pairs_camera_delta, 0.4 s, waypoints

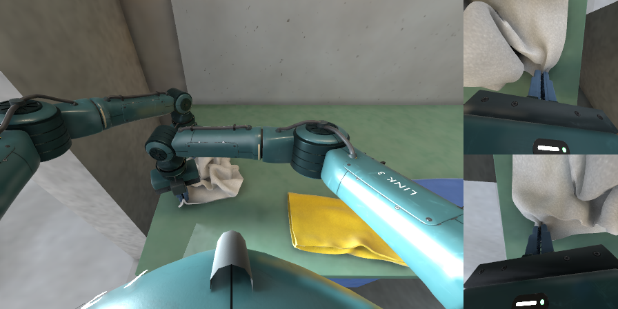R -142 123 531, 1 71 71, 93 -26 25, 4. L -142 -1 656, 4 72 70, -92 -24 30, 4. Base. Head 0 45. Camera 1286, 0 -71 -71

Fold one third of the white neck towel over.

R: position x=+6 y=-28 z=-31 rotation rx=+1.5 ry=-0.9 rz=-1.6 grip=-4 | L: position x=-5 y=-27 z=-29 rotation rx=+2.0 ry=-3.3 rz=-0.6 grip=-4 | base forward=+0 left=+0 turn_left=+0.0 | head pan=+0.0 tilt=-0.1
